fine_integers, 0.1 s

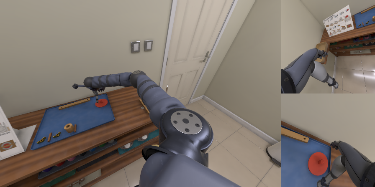R 697 -397 937, 0 0 -100, 68 -74 0, 96, tips 15 -24 116, 21 118 117, 4 118 118, -13 119 115, -28 113 96. L 311 461 1234, 0 0 -100, -100 0 0, 96, tips 15 12 123, 21 -106 124, 4 -106 125, -13 -107 122, -28 -104 102. Base. Head -59 39. Camera 95 -73 1440, 41 -67 -63, -85 -52 0
69675,-39674,93717,-29266,-11422,-61,9600,1549,-2406,11572,2136,11794,11704,410,11849,11800,-1253,11859,11470,-2768,11267,9615,31087,46111,123434,-22211,22210,8,9600,1500,1198,12309,2112,-10565,12424,398,-10619,12530,-1256,-10691,12154,-2815,-10436,10223,0,0,0,-10215,6758

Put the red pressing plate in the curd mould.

69894,-39519,93624,-29263,-11418,-46,9600,1543,-2416,11564,2141,11852,11630,410,11831,11805,-1267,11793,11501,-2857,11526,9337,31052,46089,123448,-22203,22211,8,9600,1500,1196,12309,2112,-10563,12425,398,-10616,12531,-1257,-10692,12153,-2815,-10435,10223,1,0,2,-10210,6758
